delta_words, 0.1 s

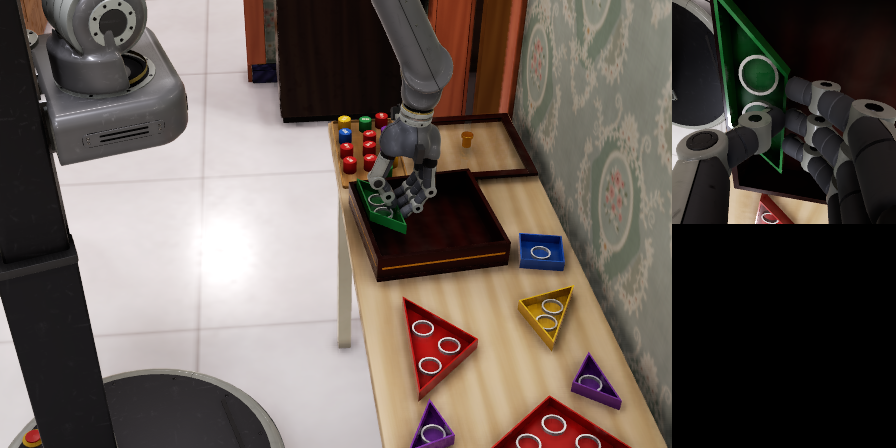R 118 1050 1476, -15 99 -3, 97 15 20, 0, tips 0 -11 175, 30 9 178, 0 9 178, -30 9 178. Base. Camera 1814, 0 60 80, 100 0 0

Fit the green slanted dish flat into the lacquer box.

R down 15 tipaway 0t500527484i500484493m500484493r500484493
